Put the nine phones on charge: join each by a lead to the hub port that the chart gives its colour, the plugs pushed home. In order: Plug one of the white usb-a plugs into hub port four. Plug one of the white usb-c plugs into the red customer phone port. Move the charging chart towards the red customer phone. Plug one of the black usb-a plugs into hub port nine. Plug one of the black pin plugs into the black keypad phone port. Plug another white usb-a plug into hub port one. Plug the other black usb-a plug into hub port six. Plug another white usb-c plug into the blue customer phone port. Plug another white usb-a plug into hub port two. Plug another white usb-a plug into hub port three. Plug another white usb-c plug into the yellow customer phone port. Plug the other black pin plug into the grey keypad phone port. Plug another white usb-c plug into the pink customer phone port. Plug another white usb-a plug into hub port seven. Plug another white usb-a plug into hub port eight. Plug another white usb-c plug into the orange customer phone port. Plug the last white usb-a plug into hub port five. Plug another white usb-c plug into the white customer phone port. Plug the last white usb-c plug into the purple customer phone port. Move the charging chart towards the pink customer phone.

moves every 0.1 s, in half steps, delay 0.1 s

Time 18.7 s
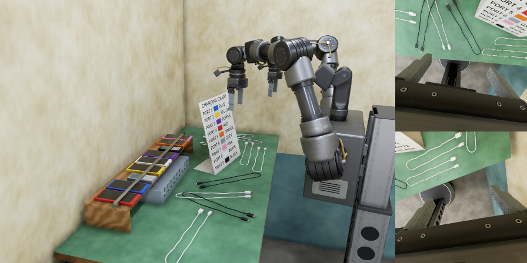C519 R605600701500600500541500591110e660535668 L541589592500600500541500591110e578527528

hold
R500498500 L500498500
R500492500e500492500 L500492500e500492500
R500482500e500482500 L500482500e500482500
R499472498e501472502 L500472500e499472498
R501464497e501464502 L501466497e499464498
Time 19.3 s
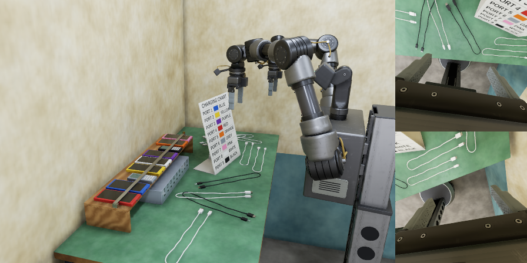C519 R605597701500600500541500591110e660532668 L541587592500600500541500591110e579524528

R502458499e500458500 L501458497e500458500
R500450500e498454497 L500450500e503456501
R500446500e496452493 L500446500e504456502
R500448500e496452493 L500448500e504456502
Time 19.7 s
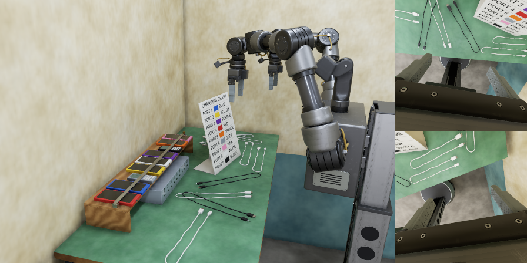C519 R605588701500600500541500591110e659522668 L541578592500600500541500591110e579515528

R500454500e499456498 L500454500e503456501
R500456500e500456500 L500456500e500456500
R500456500e501456502 L500456500e500456500
R500456500e500456500 L500456500e500456500
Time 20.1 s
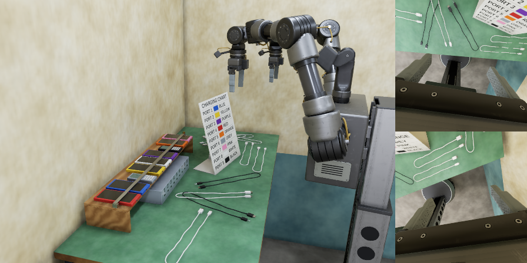C519 R605578701500600500541500591110e659513667 L541568592500600500541500591110e579506528

R499458498e501458502 L501458497e499456498
R499456498e500456500 L501456497e500456500
R500456500e500456500 L500458500e500456500
R500454500e500456500 L500456500e500456500
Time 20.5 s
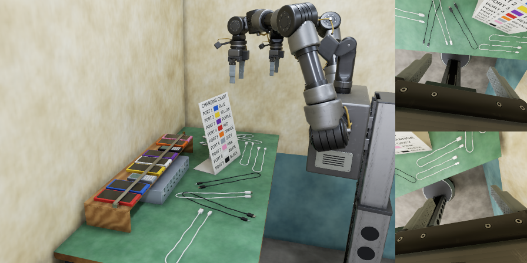C519 R605569700500600500541500591110e659504667 L541559592500600500541500591110e579497528

R500458500e501456502 L500456500e500456500
R502456499e500456500 L500454500e500456500
R502456499e500456500 L500456500e500456500
R500454500e499456498 L499456498e500456500
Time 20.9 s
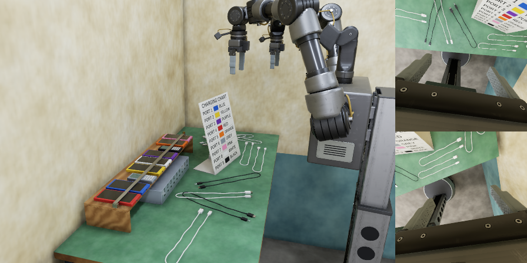C519 R605560701500600500541500591110e659495667 L541550592500600500541500591110e579488528

R500456500e500456500 L499458498e500456500
R500456500e500456500 L500456500e500456500
R499456498e500456500 L502456499e500456500
R499458498e501458502 L502458499e497456499
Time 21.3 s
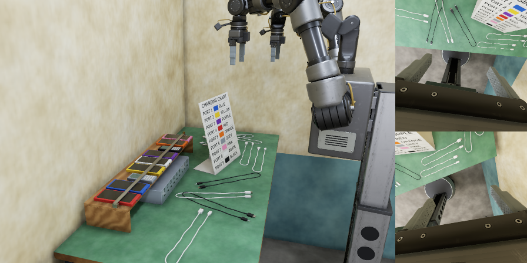C519 R605551701500600500541500591110e659486667 L541540592500600500541500591110e579479528

R500456500e500456500 L500456500e500456500
R500456500e501456502 L500456500e500456500
R500456500e500456500 L499456498e500456500
R502456499e500456500 L499456498e500456500
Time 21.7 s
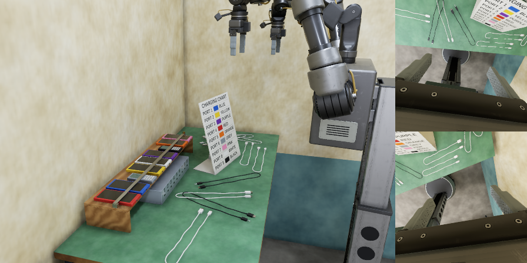C519 R605542701500600500541500591110e659477667 L541532592500600500541500591110e579470528

R502456499e500456500 L500456500e500456500
R499456498e500456500 L500456500e500456500
R500456500e501456502 L500458500e498456501
R500462500e503458505 L500462500e496456498
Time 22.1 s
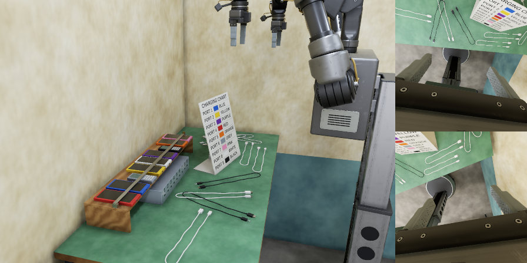C519 R605533701500600500541500591110e659468667 L541522592500600500541500591110e579461528

R500470500e505464508 L502470499e493458497
R500480500e504476507 L500478500e494472499
R500488500e501488502 L500488500e497486499
hold
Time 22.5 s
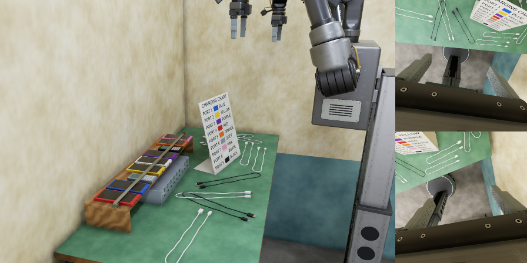C519 R605528701500600500541500591110e660462669 L541517592500600500541500591110e578455528

R499498498
hold
hold
hold
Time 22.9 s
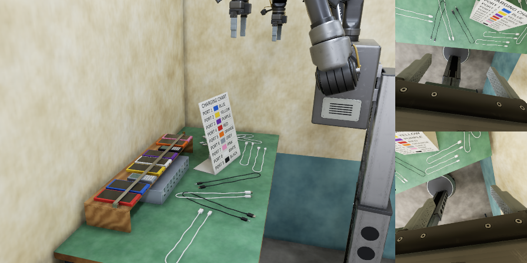C519 R605527701500600500541500591110e660462669 L541517592500600500541500591110e578455528

hold
R506498501
R512498504499502503500
R521500508
R531502511498502504500
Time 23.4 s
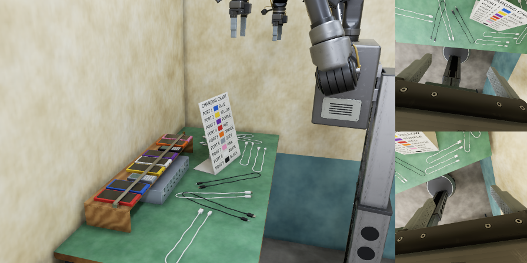C519 R606527701499600500542501591110e662463669 L541517592500600500541500591110e578455528

R539504513497502507500e540508503
R545506515495504508500e552510503
R552510515496504509500e558516506
R556516514495502510500e566522511
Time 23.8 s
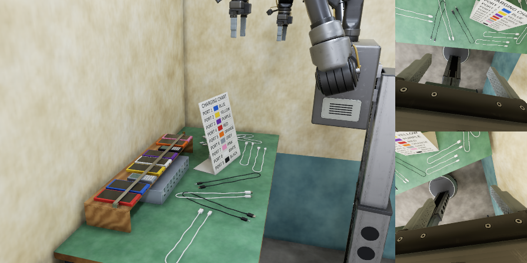C519 R614528704494600497543505590110e672465670 L541517592500600500541500591110e578455528

R560524512493502511500e571530512
R561530511491502513500e574534513
R559538508490500514500e577542513
R556546503488498515500e576550516
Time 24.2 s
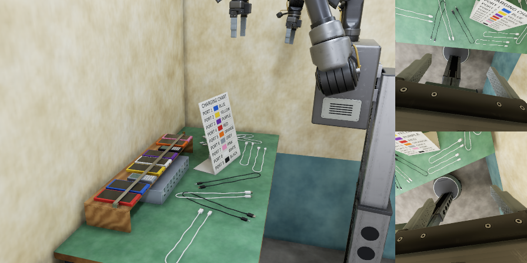C519 R626534707486599492544514589110e688473673 L541517592500600500541500591110e578454528

R550556497486496516500e574560517
R542564492486492516500e571570519 L499500498
R531568485486490518500e566578523
R518572479484488519500e560584524
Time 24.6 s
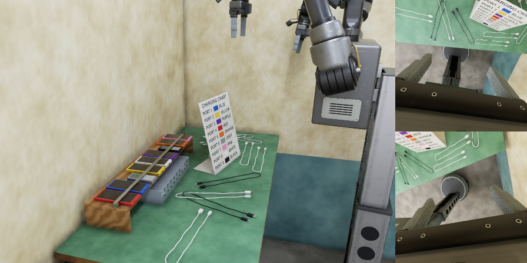C519 R636546706475595482538527589110e703487678 L541517592500600500541500591110e578455528

R505576474484484519500e550590528
R494578471485482521500e538594531
R479576471487482520500e526596534
R466574472488482519500e513596536
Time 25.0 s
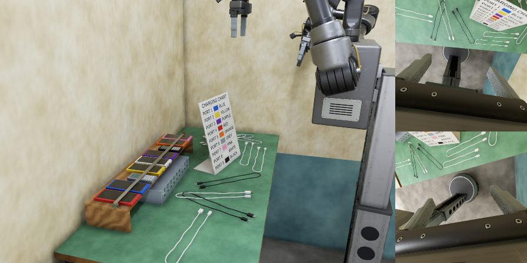C519 R637562701464587468522542588110e712506684 L541517592500600500541500591110e578455528

R456568475491482520500e498594539
R446564477493482519500e485590540
R437560478496482517500e472586541
R430554478500482514500e457578541
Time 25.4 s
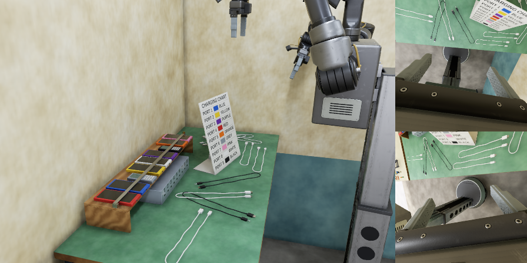C519 R627576696458580457505549587110e709525692 L541517592500600500541500591110e578454528

R425544478503480512500e451568542
R422538478505480511500e442554539
R420530477508478509500e432538538
R421520476511478507500e428524536
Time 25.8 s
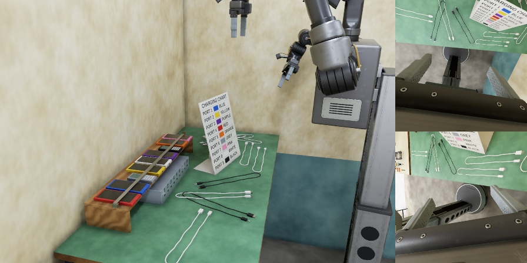C519 R612585691457577452488548587110e697537700 L541517592500600500541500591110e578455528

R424512477513478506500e427516531
R428506479516478507500e430508527
R435502482518480506500e431494522 Le497498499
R438496484519480504500e435482517
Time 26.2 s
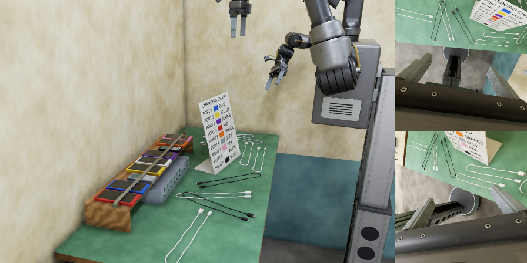C519 R596587687461579453472538588110e682538706 L541517592500600500541500591110e578454528

R443490488521482503500e435474512
R450486491523484502500e440470509
R457486496523486502500e449466506
R462484500523486502500e454460503
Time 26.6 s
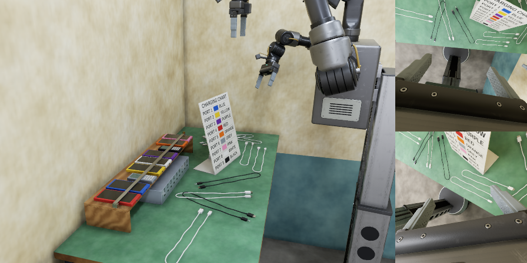C519 R585586684465585461460524588110e670532708 L541517592500600500541500591110e578455528

R467482504522488501500e458458500
R473482505519490500500e464462499
R477482505519492500500e470466497
R483484506517494501500e478466495
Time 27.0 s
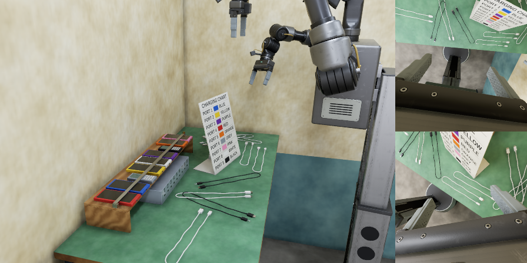C519 R579582685467590471452511587110e662524708 L541517592500600500541500591110e578454528

R485484507514496500500e482468494
R490486506512496500500
R492488505510496501500
R495492503507498500500
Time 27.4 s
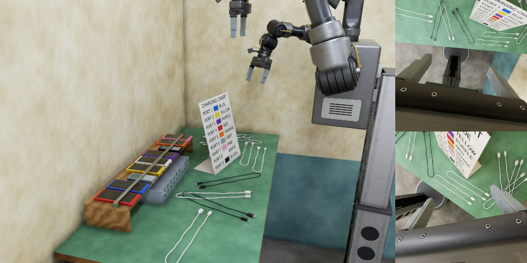C519 R576579687468592479449502586110e659520707 L541517592500600500541500591110e578455528

R497496502
hold
hold
L494522490501478502460
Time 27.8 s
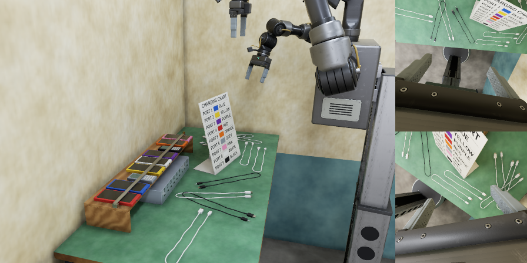C519 R575579687468593481449500586110e658519707 L541517592500600500541500591110e578455528

L486548478502454503460
L477576467500432504460
L470590460500418504460
L468598456499408506460e412530472
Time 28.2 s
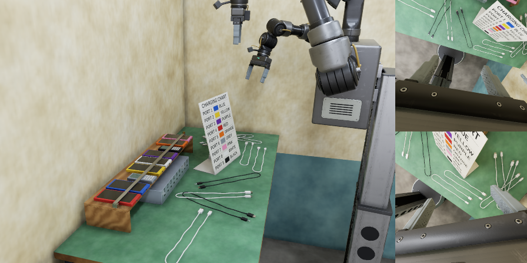C519 R576579687468593481449500586110e658519707 L538528588498600500506500600071e568457522

L470598455499406506466e407538476
L472600456497406507500
L472598456497406507500
L474598455496406505500
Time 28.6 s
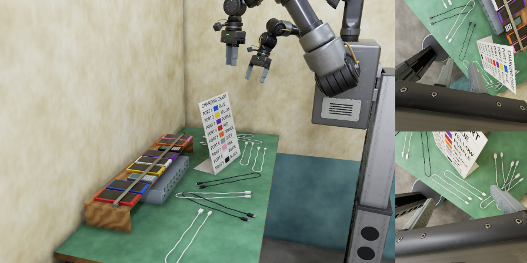C519 R575579687468593481449500586110e658519707 L532549578495600496443500582030e550465518

L474598455496406505500
L474600455493406504500
L472600456494406501500
L475600457494406501500
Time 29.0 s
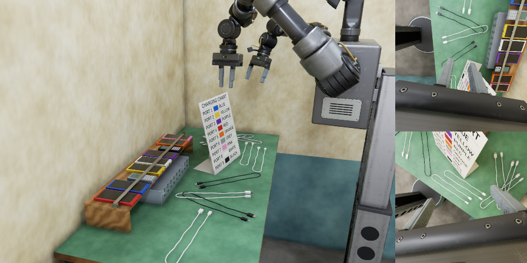C519 R575579687468593481449500586110e658519707 L526569569497599489404500529030e535478518

L474598455494406501500e439570489
L477598455493406500500e443574484
L478598457494406499500e443580477
L478600457494406499500e444586467
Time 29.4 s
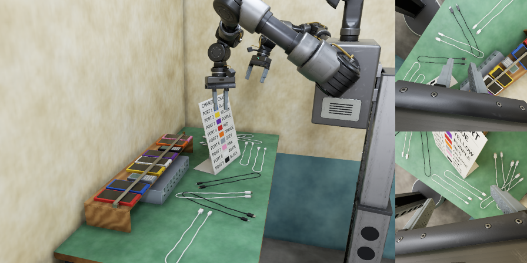C519 R575579687468593481449500586110e658519707 L521590560506599485407500463030e523494514

L475598459496408498500e449588459
L475600459497406495500e452592450
L476598461497406495500
L477600460497406495500
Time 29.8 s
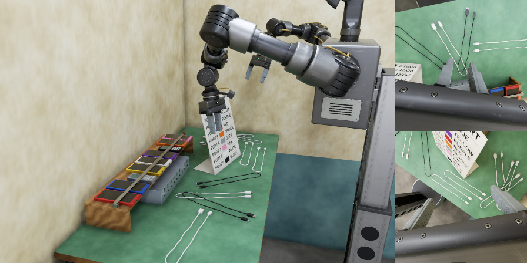C519 R575579687468593481449500586110e658519707 L517610552518598490450500413030e513512504

L476600461499406494500
L475598464500406496500
L472598463501406494500
L473598465502406496500e498586421
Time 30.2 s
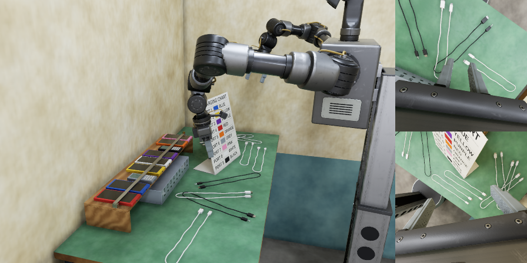C519 R575579687468593481449500586110e658519707 L512631544525597503515500401030e509532489

L472600463504406495500e503584422
L471598464504406495500
L469598465505410497500
L473598472504424500500
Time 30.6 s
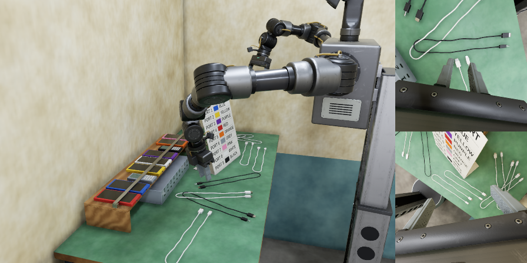C519 R575578687468593481449500586110e658519707 L506651536520596521573499432030e511550474

L480598479504444500500
R500500500 L489584490503468501500
L496566498
L499534506
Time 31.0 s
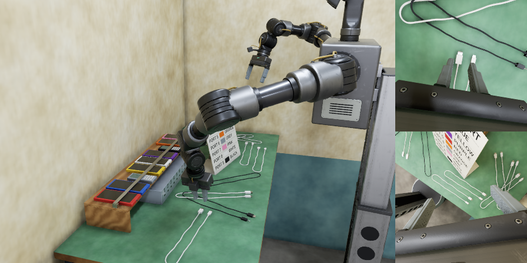C519 R575578687468593481449500586110e658519707 L502670532512595528592499461030e515563472

hold
hold
hold
hold
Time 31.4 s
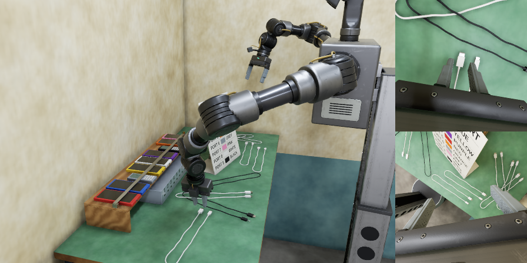C519 R575579687468593481449500586110e658519707 L502673533512595528592500461030e515564472

L500514500e497504511
L501530502
L502536503498498501500
L503532501
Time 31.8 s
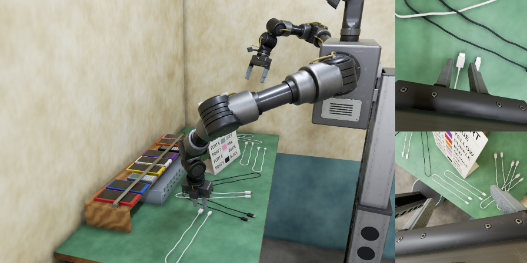C519 R575579687468593481449500586110e658519707 L502677533512595528592500461030e515567475

L501520502
hold
hold
L502500499500500500470
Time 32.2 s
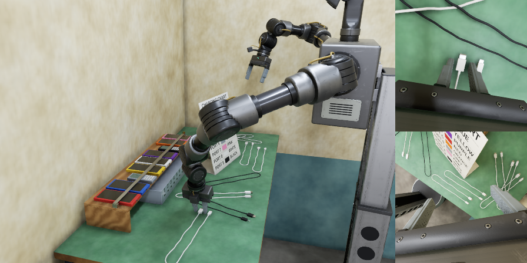C519 R575578687468593481449500586110e658519707 L503680533511595528592500461030e515569476

hold
hold
hold
hold
hold
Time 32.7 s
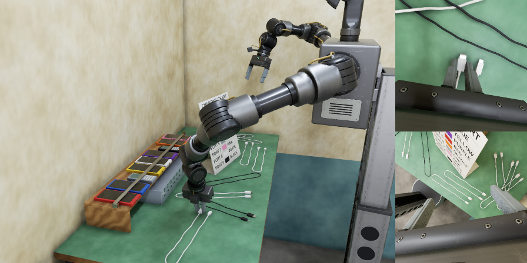C519 R575579687468593481449500586110e658519707 L503681533511595528592500461015e515569476

L500494500
L500468500
L498440501502500499500
L498426501
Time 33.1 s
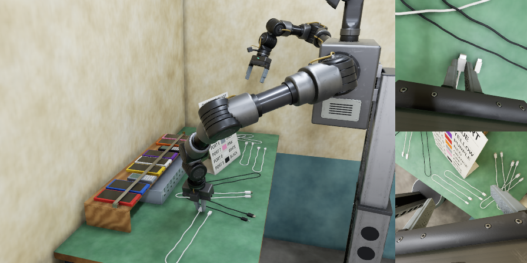C519 R575579687468593481449500586110e658519707 L502674533511595528592500462015e515565473

L502434499
L502458499
hold
hold
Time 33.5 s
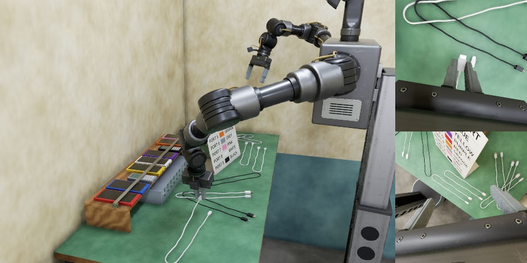C519 R575579687468593481449500586110e658519707 L503665533512595528592500461015e514559470

hold
hold
L493496523502478499500
L485494547502452499500e498508515
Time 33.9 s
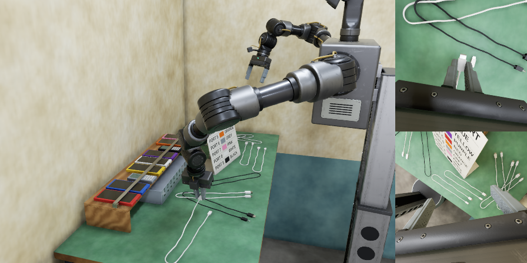C519 R575579687468593481449500586110e658519707 L502665534511595529594500466015e514560470

L479490572500428500500e496512528
L473488585500414500500e494518544
L471486593500404500500e493522561
L470486592500402500500e494524577
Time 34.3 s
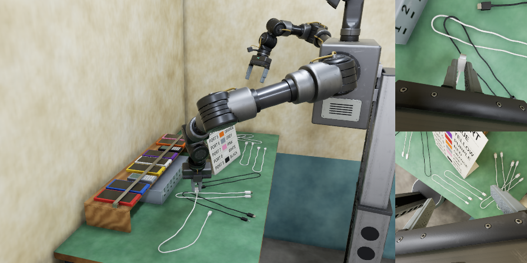C519 R575579687468593481449500586110e658519707 L497663551494595530597499523015e513563479

L469484590500402500500e496522592
L471488586500402500500e501522608
L472492588498402501500e509522624
L469502583498408501500e519524632
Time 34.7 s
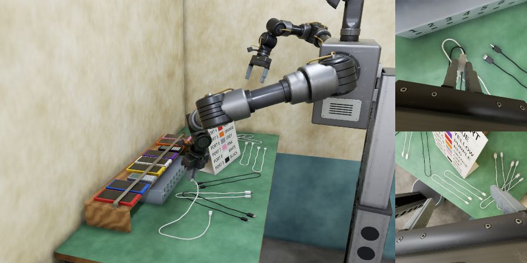C519 R575578687468593481449500586110e658519707 L490661569476595519560499580015e513568500

L468528565498432501500
L468554543498458501500
L469564522501482502500
L475558509501494502500
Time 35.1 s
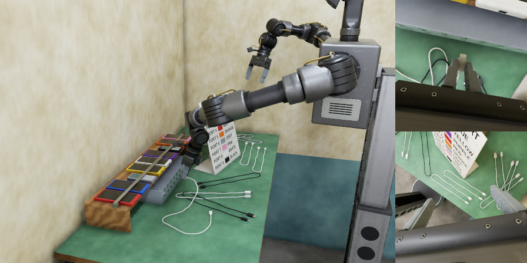C519 R575579687468593481449500586110e658519707 L484669579471595509529500596015e519575520

L484534501
L494512499
hold
hold
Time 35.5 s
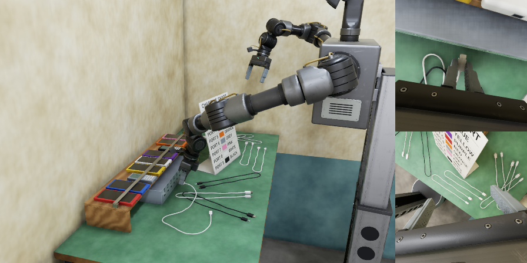C519 R575579687468593481449500586110e658519707 L482674580470595509529500596015e520578522

hold
L493502497
L488504496
L487502499
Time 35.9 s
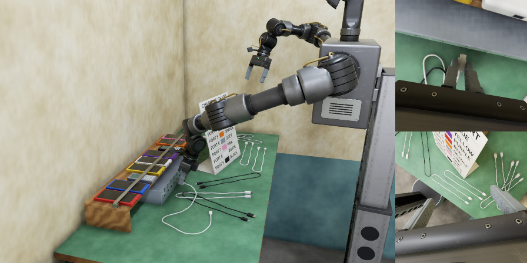C519 R575579687468593481449500586110e658519707 L480674579470595509529500596015e521578522

L488500503
L486498504
L484500505
L484500505
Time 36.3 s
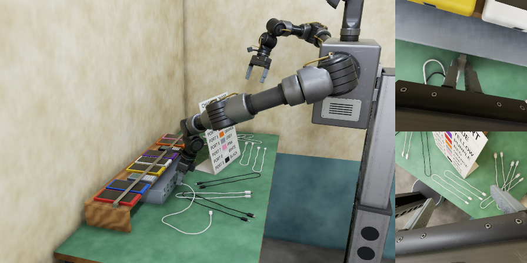C519 R575579687468593481449500586110e658519707 L478674580470595509529500596015e521578525

L484500505
L482500504
L478500507
L480500505
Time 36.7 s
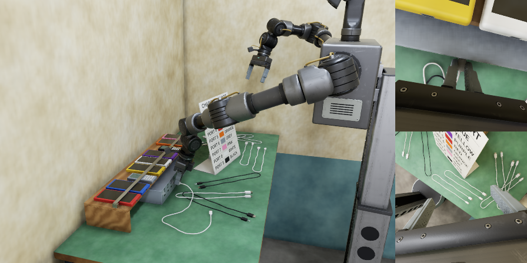C519 R576578687468593481449500586110e658519707 L476674580471595509529500596015e523578528

L486500504
L497500499
L503500498
L505500497
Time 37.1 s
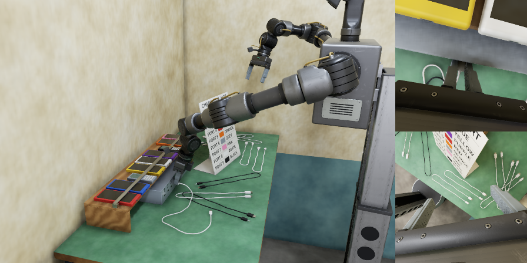C519 R575579687468593481449500586110e658519707 L476674580470595509529500596015e522578527

L506500499
hold
hold
hold
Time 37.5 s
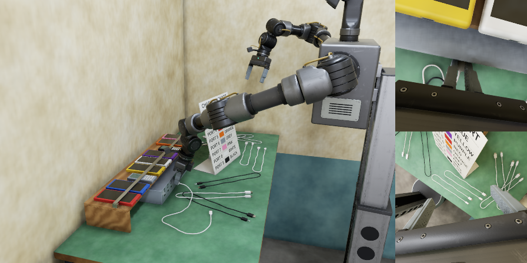C519 R575579687468593481449500586110e658519707 L476674580470595509528500596015e522578526

L506500499500500500515
L506500499499500498509
hold
hold
